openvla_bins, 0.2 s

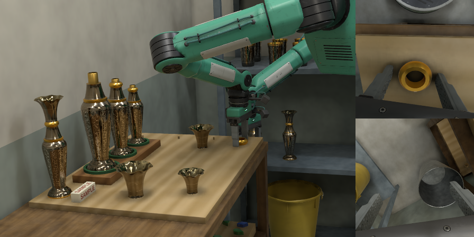R 279 107 2209, 6 97 24, -67 21 -71, 110. L 214 74 1922, 6 97 23, -48 23 -85, 68. Base. Camera 1394, -6 -97 -24

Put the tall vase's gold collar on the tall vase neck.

128 128 128 128 128 128 255 128 128 128 128 128 128 39 128 128 128
